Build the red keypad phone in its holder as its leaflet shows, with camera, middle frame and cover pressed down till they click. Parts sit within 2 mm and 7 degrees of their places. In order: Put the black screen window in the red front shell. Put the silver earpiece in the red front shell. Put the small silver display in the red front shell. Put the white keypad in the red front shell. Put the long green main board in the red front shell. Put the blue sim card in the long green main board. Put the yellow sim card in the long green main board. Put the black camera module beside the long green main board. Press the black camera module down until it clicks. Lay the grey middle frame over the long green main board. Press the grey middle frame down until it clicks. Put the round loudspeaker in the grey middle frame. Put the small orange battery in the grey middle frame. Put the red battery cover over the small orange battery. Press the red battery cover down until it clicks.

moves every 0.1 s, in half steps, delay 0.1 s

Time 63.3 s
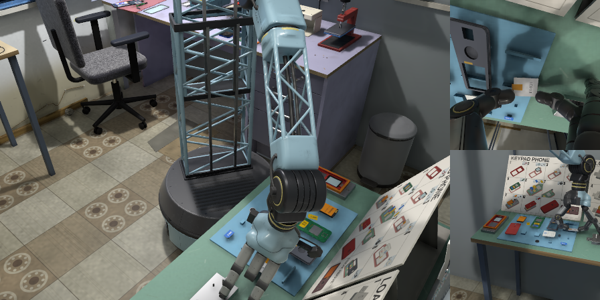C537 R523692401481597515451504413036t500470658i530616664m500529660r470616664e526561486

Rt500499500m500501500
hold
Rt500498500m500502500
Rt500498500m500502500
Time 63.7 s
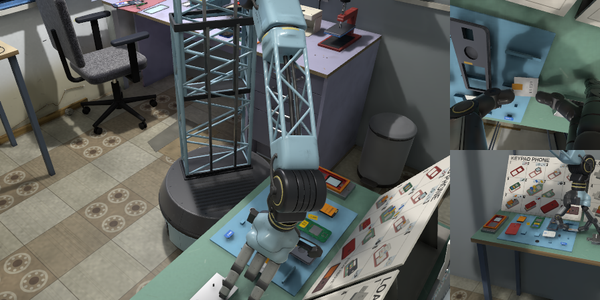C537 R523692401481597515451504413039t500468657i530616664m500531660r470616664e526561486

Rt500497500m500503500
Rt500497500
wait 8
R500502500499502502500
R501502498499502504500
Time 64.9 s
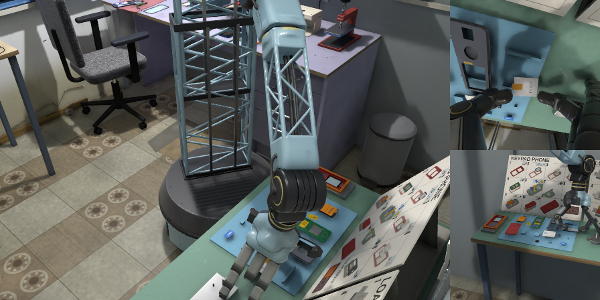C537 R523692401481597515451504413044t500466657i530616664m500533660r470616664e526561486

R501502496500502504500
R501502498
R501502498
hold
